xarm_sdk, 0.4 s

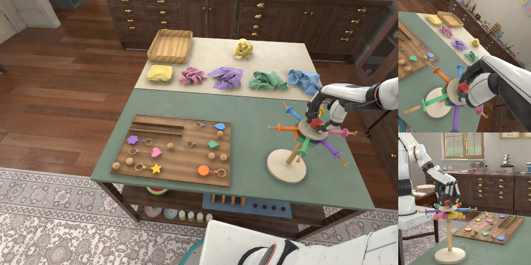R 530 -106 1086, 0 2 -100, 93 38 1, 24, tips 21 43 176, 34 88 178, 9 89 177, -14 61 80, -31 59 72. Base. Camera 14 174 1588, 60 15 -79, 25 -97 0
arm.set_servo_cartesian([530.4, -105.6, 1085.8, 179.7, -0.9, 112.1])
arm.set_gripper_position(153)
arm.move_thumb(20.7, 42.8, 176.3)
arm.move_index(33.8, 88.1, 177.7)
arm.move_middle(9.3, 89.1, 177.1)
arm.move_ring(-14.2, 61.1, 79.8)
arm.move_little(-31.4, 59.1, 72.1)
base.move(0.0, 0.0, 0.0)

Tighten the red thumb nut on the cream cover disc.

arm.set_servo_cartesian([528.0, -103.8, 1083.7, 179.4, -0.3, 89.1])
arm.set_gripper_position(62)
arm.move_thumb(23.7, 54.9, 173.3)
arm.move_index(32.9, 82.2, 175.8)
arm.move_middle(9.1, 82.8, 175.0)
arm.move_ring(-14.4, 61.4, 79.6)
arm.move_little(-30.2, 59.2, 72.6)
base.move(-0.1, 0.0, 0.0)
